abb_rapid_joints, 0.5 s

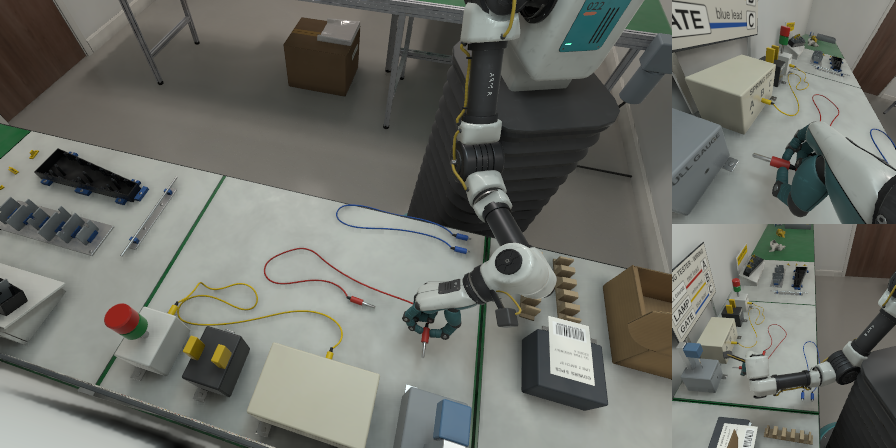R joints 23 -2 77 -45 -93 118, 509 -349 873, 38 -17 -91, -40 -92 0, 3, tips 18 34 106, 18 58 108, 7 45 64, -10 42 57, -22 42 52. Torso joints 390. Base. Camera 707 -542 1587, -55 5 -83, 10 100 0
MoveAbsJ [22.5,-1.6,77.1,-45.1,-92.7,117.9], vmax, fine, tool0;
g_MoveTo 2.8;
Set_thumb [17.7,33.7,106.3];
Set_index [18.3,58.0,108.2];
Set_middle [6.6,44.9,64.0];
Set_ring [-9.8,42.4,57.1];
Set_little [-21.6,41.6,52.0];
Set_torso [389.7];
Set_base [0.0,0.0,0.0];

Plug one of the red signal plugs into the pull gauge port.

MoveAbsJ [22.2,-1.3,77.6,-44.8,-92.8,117.7], vmax, fine, tool0;
g_MoveTo 0.0;
Set_thumb [18.3,37.1,105.0];
Set_index [19.3,54.4,105.8];
Set_middle [6.6,44.9,64.1];
Set_ring [-9.9,42.4,57.0];
Set_little [-21.2,41.7,52.1];
Set_base [22.6,48.0,-2.0];
